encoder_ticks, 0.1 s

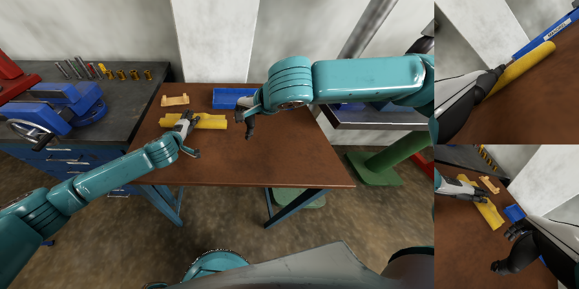R joints 110 50 -94 130 59 -81 82, 487 -165 945, 0 0 -100, 100 4 0, 62, tips 15 8 124, 21 85 125, 4 85 125. L joints 64 24 -74 103 2 -62 74, 594 8 830, 38 -21 -90, -89 17 -42, 30, tips 56 -104 75, 27 -144 97, 5 -153 102. Torso joints 221. Base. Camera 179 -16 1269, 62 -13 -78, -20 -98 0
3300,2616,973,3531,2714,1124,2977,62,15,8,124,21,85,125,4,85,125,2772,2324,1205,3223,2069,1337,2892,30,56,-104,75,27,-144,97,5,-153,102,221,0,0,2048

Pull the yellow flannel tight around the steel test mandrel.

3300,2616,973,3532,2714,1124,2978,62,15,8,124,21,85,125,4,86,125,2768,2347,1212,3295,2075,1287,2886,30,55,-103,75,27,-143,98,5,-153,102,221,0,0,2048
